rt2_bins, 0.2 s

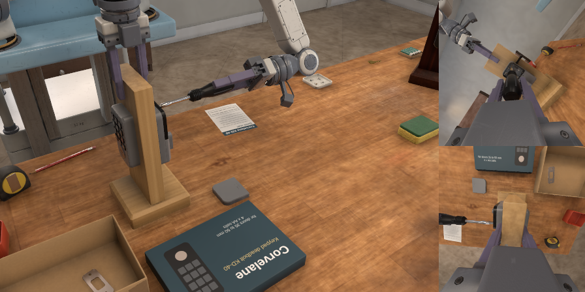R 708 10 285, 0 0 -100, 1 -100 0, 35. L 689 201 223, 0 -100 0, -63 0 -78, 33. Camera 1365 -193 649, -69 41 -60, 52 86 -1

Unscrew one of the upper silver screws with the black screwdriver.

0 128 128 128 128 128 128 175 128 128 127 129 38 128 182
